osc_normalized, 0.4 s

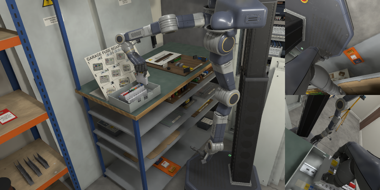R 507 -42 1011, 0 -1 -100, -85 52 0, 26, tips 14 18 124, 14 72 125, 7 45 63, -10 43 56, -22 41 51. L 171 92 513, 72 -58 -38, 49 6 87, 96, tips 15 12 123, 21 -106 124, 4 -106 125, -13 -107 122, -28 -104 102. Base. Camera 162 1231 1616, 23 -84 -50, -97 -21 -10

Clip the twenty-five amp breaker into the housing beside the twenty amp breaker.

[-0.007, -0.006, -0.310, -0.008, 0.005, 0.007, 0.78, 0.000, 0.000, 0.000, 0.000, 0.000, 0.000, 0.000, 0.000, 0.000, 0.000, 0.000, 0.000, 0.000, 0.000, 0.000, 0.000, 0.000, 0.000, 0.000, 0.000, 0.000, -1.00, 0.000, 0.000, 0.000, 0.000, 0.000, 0.000, 0.000, 0.000, 0.000, 0.000, 0.000, 0.000, 0.000, 0.000, 0.000, 0.000, 0.000, 0.000]
